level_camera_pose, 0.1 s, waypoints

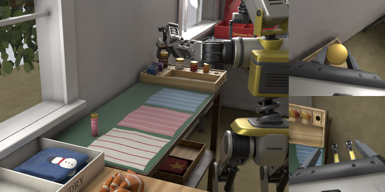R 504 407 2015, 0 100 0, 100 0 -2, 110. L 114 568 2264, -19 84 51, 94 0 35, 55. Base. Camera 678, 0 34 94, 100 -1 0
R626602754500600500600500498110 L529642816481584551594500535055 B500500500

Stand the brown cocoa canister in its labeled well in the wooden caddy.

L529646816481584551594500535049
